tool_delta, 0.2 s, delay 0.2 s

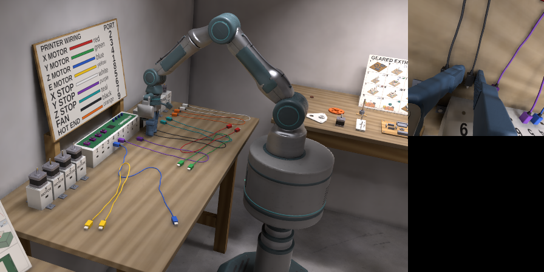R -176 844 1751, -4 99 -16, -22 -17 -96, 24. Base. Camera 1701, 3 43 90, 100 -7 0

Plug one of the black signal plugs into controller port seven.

R500496506500500499489 B500500500
